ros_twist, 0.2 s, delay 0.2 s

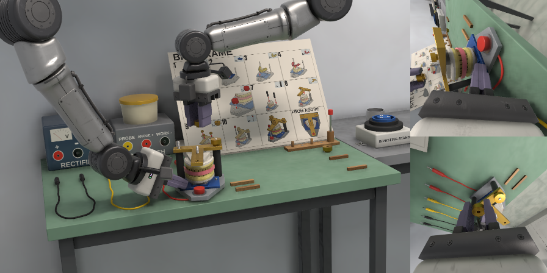R 37 -23 993, 0 -2 -100, -77 -64 1, 22. L -50 57 882, 18 -86 -48, -11 47 -88, 0. Base. Camera -1326 369 1337, 93 -27 -26, -30 -95 -6

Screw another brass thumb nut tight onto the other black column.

right_twist: {linear: {x: -0.024, y: 0.087, z: -0.028}, angular: {x: -0.01, y: 0.02, z: 1.03}}
right_gripper: {position: 0.013}
left_twist: {linear: {x: 0.000, y: 0.000, z: 0.002}, angular: {x: 0.00, y: 0.00, z: 0.00}}
left_gripper: {position: 0.000}
cmd_vel: {linear: {x: 0.000, y: 0.000}, angular: {z: 0.00}}
